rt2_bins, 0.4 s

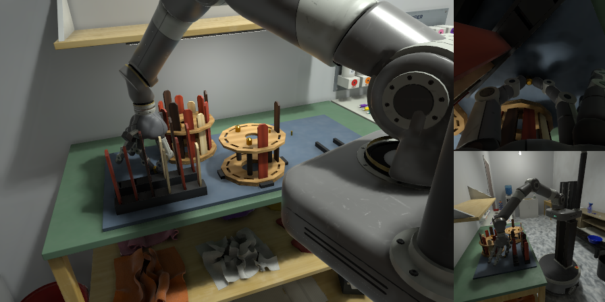R 726 161 37, 0 1 -100, 87 49 0, 10, tips 0 -18 175, 30 119 162, 0 15 178, -30 119 162. Base. Camera -137 426 521, 76 -46 -46, -55 -84 -6

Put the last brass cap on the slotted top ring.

0 128 128 148 128 127 128 255 128 128 128 128 120 133 128 128 128 128 120 133 128 128 128
